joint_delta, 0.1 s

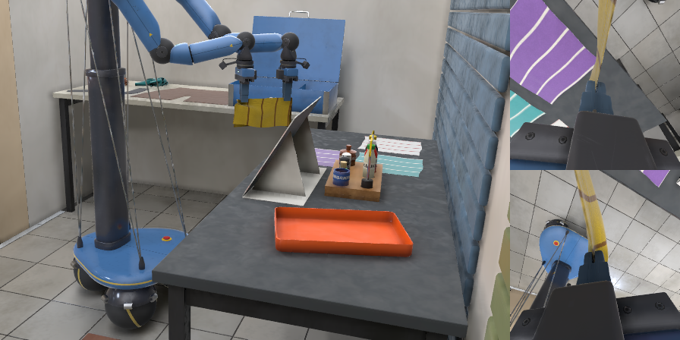R joints -31 26 79 0 -104 -13, 512 45 208, 0 0 -100, 69 -72 0, 2. L joints -4 38 58 0 -96 -132, 647 173 208, 0 0 -100, -69 72 0, 2. Torso joints 835. Base. Camera 1378 -1918 568, -36 88 -29, 92 39 4

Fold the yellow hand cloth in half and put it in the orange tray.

R499504492499501501498 L502504492501505498498 B461483471
